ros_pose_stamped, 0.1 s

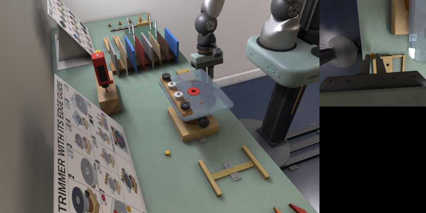R 421 98 54, 0 21 -98, 100 2 0, 14. Base. Camera 837 805 641, -22 -72 -66, -94 33 -5
pose: {position: {x: 0.4214, y: 0.0979, z: 0.0535}, orientation: {x: -0.695, y: -0.711, z: -0.075, w: 0.074}}
gripper: {position: 0.0138}
base: {forward: 0.0000, left: 0.0000, turn_left: 0.000}

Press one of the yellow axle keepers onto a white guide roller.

pose: {position: {x: 0.4074, y: 0.0830, z: 0.1005}, orientation: {x: -0.663, y: -0.742, z: -0.070, w: 0.073}}
gripper: {position: 0.0000}
base: {forward: 0.0001, left: 0.0000, turn_left: 0.000}
